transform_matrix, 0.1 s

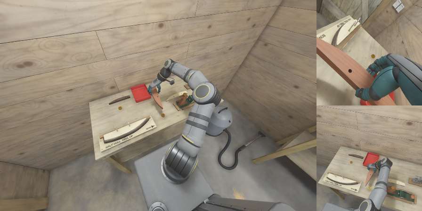R 507 -95 1029, 1 -1 -100, 21 98 0, 38, tips 13 12 105, 17 63 105, 4 64 106. Base. Camera 8 124 1554, 57 -28 -77, -44 -90 0
matrix: -0.978 0.210 0.009 0.507 0.210 0.978 -0.007 -0.095 -0.010 -0.005 -1.000 1.029; gripper: 0.038; thumb: 0.013 0.012 0.105; index: 0.017 0.063 0.105; middle: 0.004 0.064 0.106
base: 0.000 0.000 0.000

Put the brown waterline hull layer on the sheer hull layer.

matrix: -0.995 -0.102 0.002 0.485 -0.102 0.995 -0.001 -0.046 -0.002 -0.002 -1.000 1.029; gripper: 0.023; thumb: 0.013 0.024 0.103; index: 0.017 0.057 0.104; middle: 0.004 0.060 0.105
